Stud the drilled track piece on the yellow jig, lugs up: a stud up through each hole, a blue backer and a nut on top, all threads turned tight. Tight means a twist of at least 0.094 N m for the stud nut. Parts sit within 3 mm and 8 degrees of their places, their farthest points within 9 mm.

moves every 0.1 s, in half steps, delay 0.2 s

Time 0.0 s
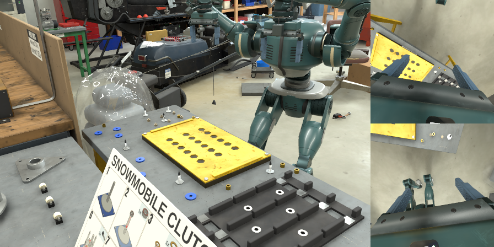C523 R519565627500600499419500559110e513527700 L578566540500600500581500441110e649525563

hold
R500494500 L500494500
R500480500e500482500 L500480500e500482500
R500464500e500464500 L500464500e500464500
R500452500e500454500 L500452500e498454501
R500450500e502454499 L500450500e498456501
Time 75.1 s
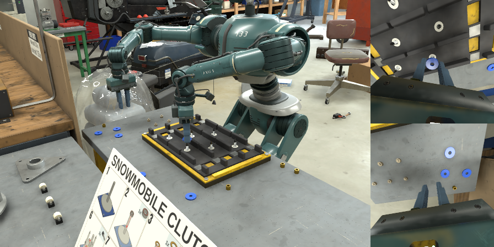C523 R431619582501600500419500441022e450555654 L495624510500600499504499400030e557547475

L499504498
L497510499
L499518498
L500524500
L500528500
L500526500
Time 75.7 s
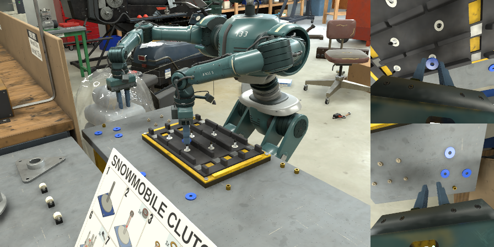C523 R431619582501600500419500441022e450555654 L494626510500600499504499400030e557548475

L500524500
L500522500
L500516500498500501500
L500508500
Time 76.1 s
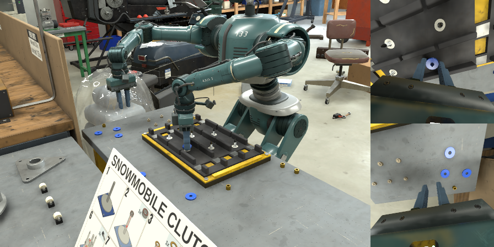C523 R431619582501600500419500441022e450555654 L494631510500600499504499400030e556551475

hold
hold
L500500500500500500510
L500500500500500500508
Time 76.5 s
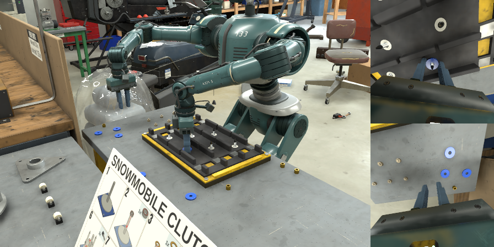C523 R431619582501600500419500441022e450555654 L494633510500600499504499400030e555552475

hold
hold
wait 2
L500490500502500499500e501486502
L500476500e506484499
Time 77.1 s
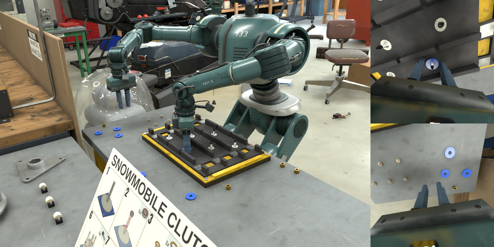C523 R431619582501600500419500441022e450555654 L494633510500600499504499400038e555552475

L496458497e510482497
L490452494e506482499
L470464479e494486505
L448484463500500500505e478500511
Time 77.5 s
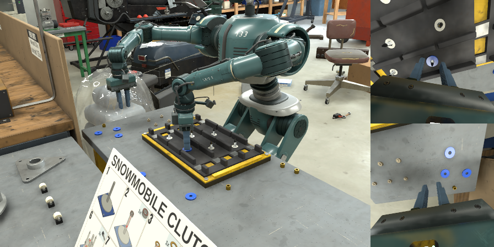C523 R431619582501600500419500441022e450555654 L494630510500600499504499400038e556549475

L429496450e464506518
L418500442
L414500437
L414502437
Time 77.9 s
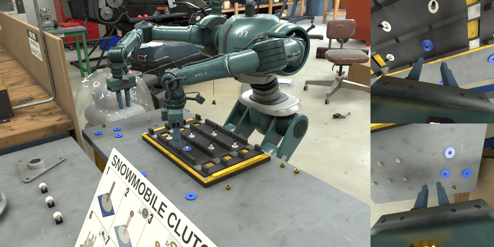C523 R431619582500600500419500441022e450555654 L485624503500600500504500400043e552548477

L415510439
L419524444e432536551
L439546456e441542549
L459560471
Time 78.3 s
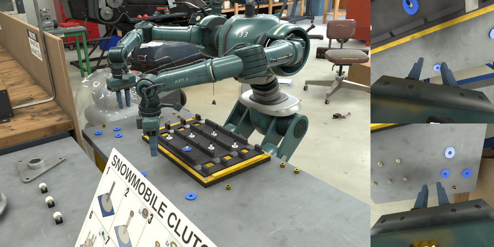C523 R431619582500600500419500441022e450555654 L469624491500600500504500400043e540554484

L480556485
L492540493
L498520496
L500510500
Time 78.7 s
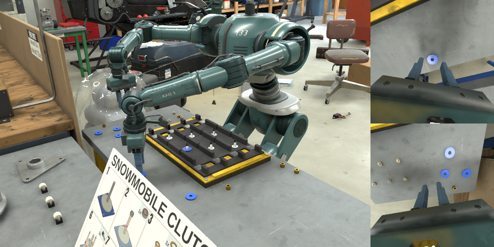C523 R431619582500600500419500441022e450554654 L457635483500600500504500400043e530563493

hold
hold
L500500500
hold
